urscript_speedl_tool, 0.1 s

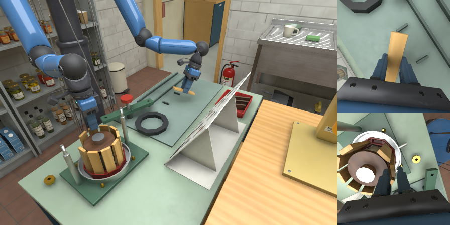R -282 458 546, 1 100 1, -61 0 79, 20. L 80 533 917, -36 91 -22, -25 14 96, 31. Base. Camera 1420, -1 60 80, 100 1 0

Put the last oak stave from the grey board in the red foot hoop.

speedl(in_tool([-0.218, 0.037, -0.102, -0.05, -0.50, -1.39]), a=5) # right
rq_move(174) # right
speedl(in_tool([0.246, -0.099, 0.110, 0.03, 0.68, -1.23]), a=5) # left
rq_move(201) # left
set_base([0.000, 0.000, 0.00])
